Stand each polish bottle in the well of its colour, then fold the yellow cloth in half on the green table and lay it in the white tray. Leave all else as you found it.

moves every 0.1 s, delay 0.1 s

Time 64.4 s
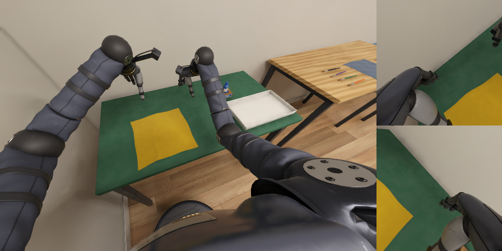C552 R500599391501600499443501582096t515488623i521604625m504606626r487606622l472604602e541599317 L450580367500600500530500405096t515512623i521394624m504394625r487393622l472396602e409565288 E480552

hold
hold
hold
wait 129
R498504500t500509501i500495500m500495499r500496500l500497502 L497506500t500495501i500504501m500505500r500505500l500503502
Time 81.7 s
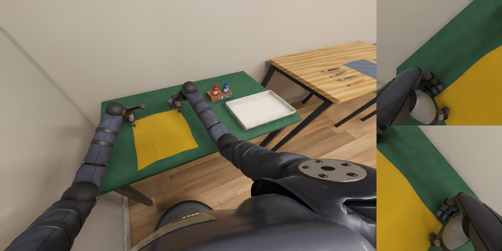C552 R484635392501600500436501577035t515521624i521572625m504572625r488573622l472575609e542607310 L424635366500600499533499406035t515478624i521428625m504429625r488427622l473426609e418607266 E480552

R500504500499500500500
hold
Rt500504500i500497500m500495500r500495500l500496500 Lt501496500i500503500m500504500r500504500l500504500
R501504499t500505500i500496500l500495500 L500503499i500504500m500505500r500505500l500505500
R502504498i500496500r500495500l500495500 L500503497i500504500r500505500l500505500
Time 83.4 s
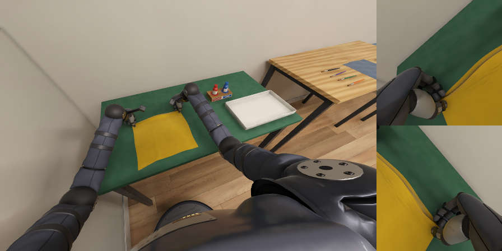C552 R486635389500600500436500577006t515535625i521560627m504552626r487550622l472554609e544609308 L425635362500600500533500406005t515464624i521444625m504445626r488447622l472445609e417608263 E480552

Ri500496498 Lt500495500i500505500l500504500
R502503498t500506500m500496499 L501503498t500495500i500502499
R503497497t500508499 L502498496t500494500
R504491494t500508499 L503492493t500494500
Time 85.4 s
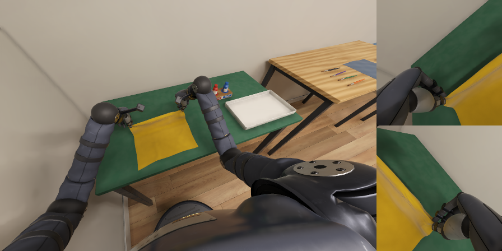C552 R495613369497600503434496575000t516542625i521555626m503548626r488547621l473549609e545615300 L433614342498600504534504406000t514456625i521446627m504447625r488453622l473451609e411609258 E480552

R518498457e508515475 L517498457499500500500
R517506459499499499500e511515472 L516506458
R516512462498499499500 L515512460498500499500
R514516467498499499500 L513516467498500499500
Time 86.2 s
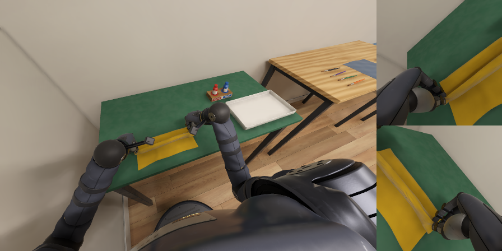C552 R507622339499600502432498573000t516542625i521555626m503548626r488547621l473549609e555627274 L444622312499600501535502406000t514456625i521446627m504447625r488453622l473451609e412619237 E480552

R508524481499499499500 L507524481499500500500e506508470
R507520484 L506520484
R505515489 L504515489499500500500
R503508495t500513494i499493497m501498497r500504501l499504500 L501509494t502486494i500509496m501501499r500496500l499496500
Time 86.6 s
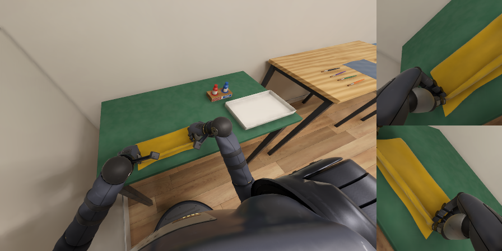C552 R510632331500600501431499573000t516542625i521555626m503548626r488547621l473549609e561629261 L447632305499600500535500406000t514456625i521446627m504447625r488453622l473451609e413622226 E480552

R501503499t499500498i499501499m501507499r500511501l498512501 Lt501501498i500499499m500495500r500489501l499490501
Rt499490500i500506500m501513500r500515500l500512500 Lt501511499i500492499m500491500r500486500l499486501
Rt499488501i500507500m501512500r500512500l500511500 Lt500513500i500491500m500491501r500490500l500491500
Rt499487501i500506500m501509500l501507499 Lt500513500i500493499m500494501r500493499l501495499
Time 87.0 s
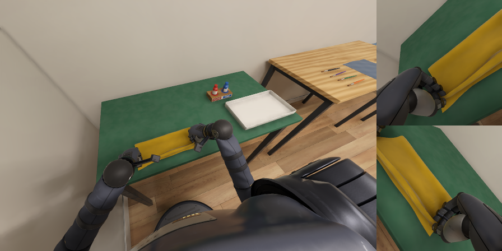C552 R511633330500600501431500573005t516538624i521559625m504557625r487559622l472559610e562629258 L447633303499600500535500406005t515461624i521442626m504441625r488442622l472440610e413622223 E480552

Rt500495500i500503500m500503500 Lt500505500i500498499m500498500l501496499
Lt500501500
Rt500501500i500499500 Li500501500
hold
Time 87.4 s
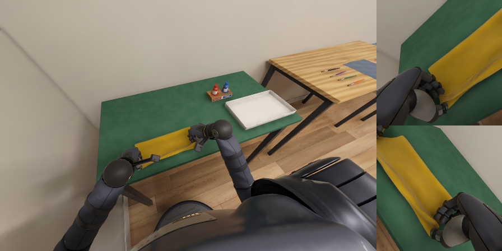C552 R511633330500600501431500573017t515530624i521563625m504563626r487563622l472565609e562629258 L447633304499600500535500406017t515469624i521438625m504437625r488438621l473435609e413622223 E480552

hold
R500492500t500493500i500508500m500508500r500508500l500508500 L501492500t500507500i500492500m500492500r500492500l500492500
R499483501 L500483501
R496474507 L498474508
R491471515499500500500t500497500 L495471516t500503500
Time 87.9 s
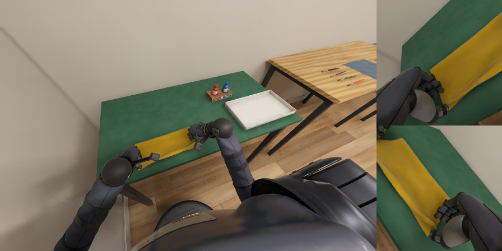C552 R510629331500600501431500573027t515526625i521568625m504568626r487568622l472570609e561629261 L447629304499600500535500406027t515474624i521432625m504432625r487432621l473429609e413622226 E480552

R483482528 L491481531500501499500
R477496538499501500500 L488496542
R477505540 L487505544499500499500
R480509535500501499500e488492524 L489509539
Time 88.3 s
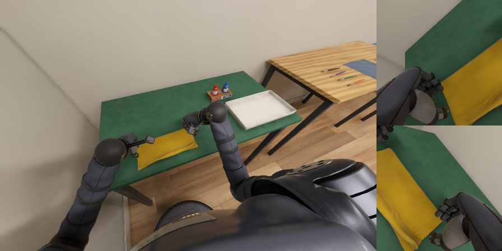C552 R504622342500600499432501573032t515523625i521570625m504571626r487571622l472573609e552626277 L444622316500600500534500406032t515477624i521430625m504429625r487430621l473427609e415620239 E480552

R487513522e496496512 L494513524
R495514509e502501500 L498514510
R499509501e503502496 L500509502
R500503500 L500503499
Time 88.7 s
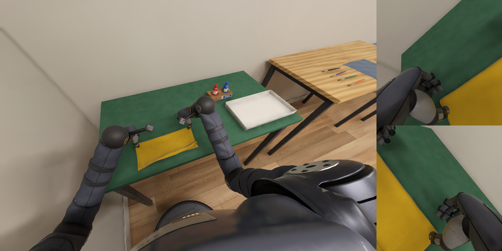C552 R498627352501600499432502574032t515523625i521570625m504571626r487571622l472573609e550624283 L441626328501600498534498406032t515477624i521430625m504429625r487430621l473427609e415618244 E480552

hold
hold
R501504500500501501500 L500505502500501500500
R502509500 L501509503
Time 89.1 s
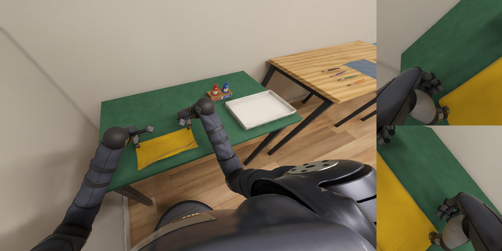C552 R498627353501600499432501574032t515523625i521570625m504571626r487571622l472573609e550624283 L441627328501600499534499406032t515477624i521430625m504429625r487430621l473427609e415618243 E480552

R502512501500501500500e508502495 L501512503500502500500
R502513502e509501496 L501513504
R502512501500501500500e506501496 L501511503
R501509500e504502496 L501509501
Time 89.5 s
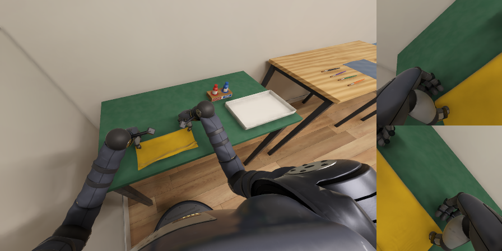C552 R499632353501600499433501575032t515523625i521570625m504571626r487571622l472573609e552625281 L441632329501600499532499405032t515477624i521430625m504429625r487430621l473427609e415619242 E480552

R500507500e503501497 L500508500
R500506500 L499506500
R500506499 L499505500
R500506500 L499505500500500501500
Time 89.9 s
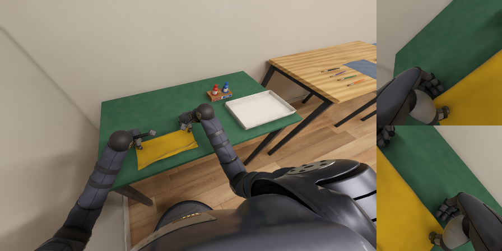C552 R499635354500600500434500575032t515523624i521570625m504571626r487571622l472573609e553626280 L441635330501600499532499405032t515476624i521430625m504429625r487430621l473427609e416620242 E480552

hold
hold
Rt501504500i500496500m500495500r500495500l500496500 Lt500496500i500504500m500504500r500504500l500504500
R499505501t501505500i500495500m500494500r500494500l500495500 L499504502l500505500
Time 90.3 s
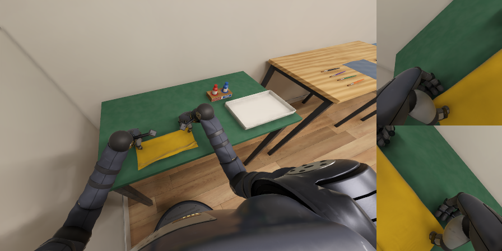C552 R499635354500600499434501575032t514524624i521570625m504571626r487571622l472573609e553626280 L441635330500600499532499405032t515476624i521430625m504429625r487430621l473427609e415620242 E480552

R498504503i500495500l500495500 L498503503t500496500i500504500m500505500r500504500l500505500
R497503504t501500500i500495500m500494500r500494500l500495500 L498503505t501500500i500504500m500505500r500504500l500505500
R497503504i500495500m500494500r500494500l500495500 L497503505t500499500i500504500m500505500r500504500l500505500
R497502504i500495500m500494500r500494500l500495500 L497502505t500499500i500504500m500505500r500504500l500505500
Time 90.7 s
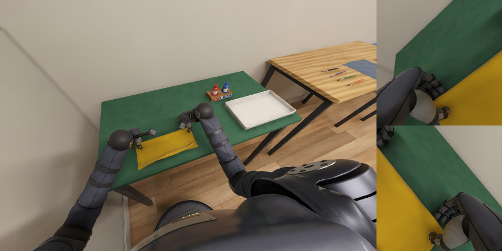C552 R498635354501600499434501575027t514522625i521564625m504563626r487563622l472566609e553625281 L441635331500600499532499405028t515478625i521435625m504436625r488435621l472434609e416619242 E480552

R497502504i500495500m500494500r500494500l500495500 L498502505i500505500m500505500r500504500l500505500
R497502504i500495500m500494500r500494500l500495500 L498502505i500505500m500505500r500504500l500505500
R497502503i500495500m500494500r500494500l500495500 L498502504i500505500m500505500r500504500l500505500
R498502503i500494500m500494500r500494500l500495500 L498502504i500505500m500505500r500505500l500505500
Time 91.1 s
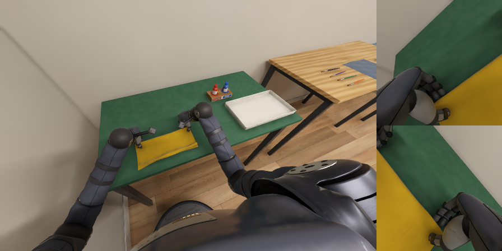C552 R497635355501600499434501575021t515521625i521558626m504556626r487556622l472560609e552625282 L441635332500600499532499405024t514480625i521441625m504442625r488440621l472440609e416619243 E480552

R498502504i500494500m500494500r500494500l501495500 L497502504i500505500m500505500r500505500l500505500
R497502504i500494500m500494500r500494499l501495500 L497502505i500505500m500505500r500505500l500505500
R497502503i500494499m500495499l501495500 L498502504i500505500m500505500r500505500l500505500
Rt500509499i500497499m500498499l500494500 L499502503i500505500m500505500r500505500l501505500
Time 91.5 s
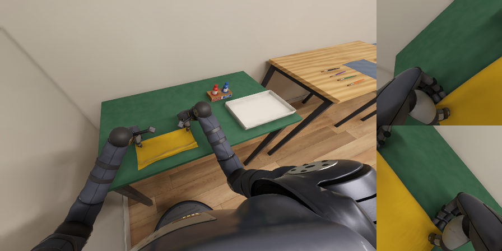C552 R496635356501600499434501575014t515521625i521551626m504548626r487548622l473554609e551625283 L440635334500600499532499405017t514480625i521447626m504448625r487446621l472446609e416619244 E480552

R500500501t501518497i499494498m500497498r500499500 L499501501i500506499m500505500r500505500l501504500
R501495499t502525494i499491496m501495497 L500495498t501489499i500503499m500501500r500505500
R502489496500500501500t502523493i499491496m501494497 L501490495t502481497i499506498m500503499
R504485493 L503486493t502476494i499509496m501505497
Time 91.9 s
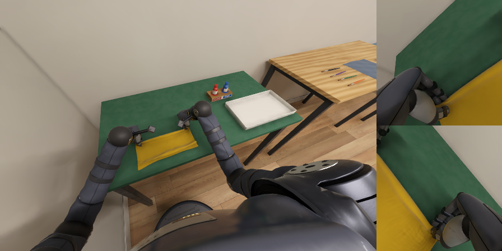C552 R497633356500600499434501575000t516533623i521546624m504545624r487547621l472549609e551624282 L440633333500600499532499405006t515473624i521453624m504452625r487452622l473451609e416618244 E480552

R503487493 L504484492t502478493i499509496m501507497
Rt501516495 L502489495
R500499500t501517495i499491496
Ri499490496 L500500500t501481494
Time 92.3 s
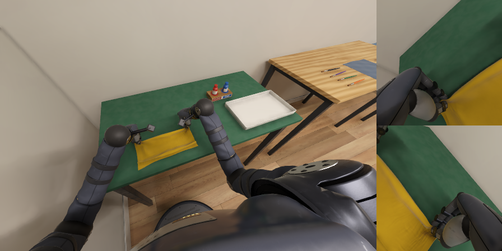C552 R497629354500600499434500575000t516534623i521546624m504545624r487547621l472549609e551624283 L441628331500600499532499405000t516466624i522453624m504455625r487453622l473451609e416618245 E480552

Rt501517494
Rt501517494
Ri495493497
Lt501481493
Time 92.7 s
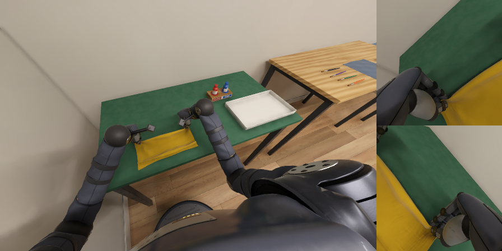C552 R497629354500600499434501575000t516535623i524544623m504545624r487547621l472549609e551624283 L441628331500600499532499405000t516465624i522453625m504454625r487453622l473451609e416618245 E480552

Le492496501
Ri498491496 Le477487504
Le468480507
Ri499490495 Le466476508
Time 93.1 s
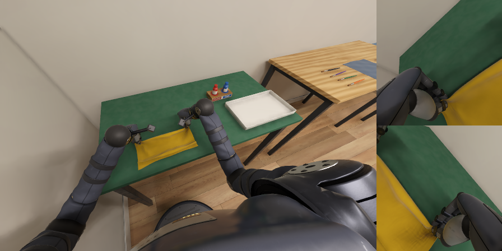C552 R497629354500600499434501575000t515536623i520546624m504545624r487547621l472549609e551624283 L441628331500600499532499405000t516465624i522453625m504454625r487453622l473451609e411616246 E480552

Le468474509
L500499500e471473509
R500500500500499500500 Le474472510
Le476470510
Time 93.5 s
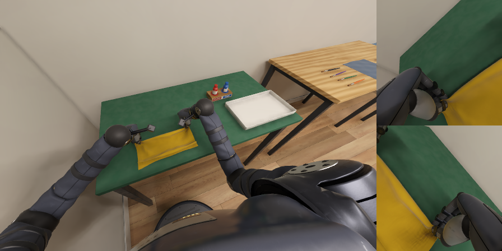C552 R497629354500600499434501575000t515536623i520547624m504545624r487547621l472549609e551624283 L441628331500600499532500405000t516465624i522453625m504454625r487453622l473451609e397604250 E480552

Le478469510
Le481470510
R501496499502501501500 L500496499502500500500e487479506
R501489499504501503500e497502495 L500490499505500501500
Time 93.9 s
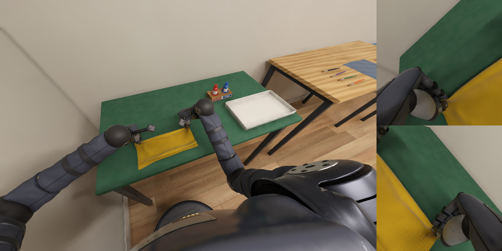C552 R497629354499600499433500575000t515536623i520547624m504545624r487547621l472549609e551624283 L441628331500600500532500405000t516465624i522453625m504454625r487453622l473451609e388591255 E480552

R500481498507500505500 L501482498508500503500
R501474498510500508500 L501475498512500504500
R506469501511500510500 L505471501515500505500
R511467504512500511500 L510468504515500505500
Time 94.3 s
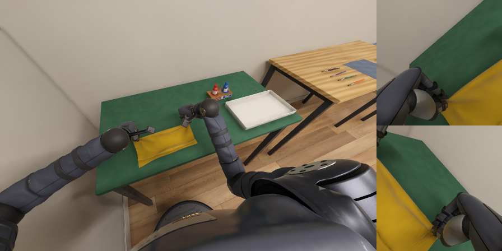C552 R497620354490599512435485574000t515536623i520547624m504545624r487547621l472549609e551625280 L441619331495599515532516406000t516465624i522453625m504454625r487453622l473451609e385588254 E480552

R517467510513500511500 L518468510515501505500
R526468516512501510500 L525468516516500506500e517498526
R533470521511501510500 L532470520515500505500
R536474524510500509500e521496507 L536474523512500504500
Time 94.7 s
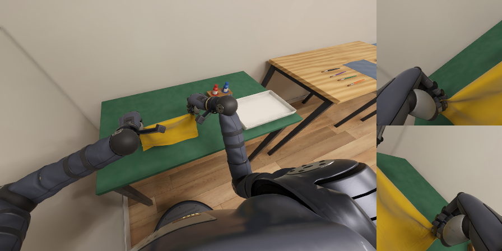C552 R506605360475592530440461569000t515536623i520547624m504545624r487547621l472549609e556626279 L450604337488592538529540413000t516465624i522453625m504454625r487453622l473451609e390588261 E480552

R537479527508502507500e521495510 L539479523510501504500
R537483529507504506500 L541483522508501503500
R537488530505505504500 L543489521506502502500e535493530
R537493532502507502500 L544493521504503501500e535489528
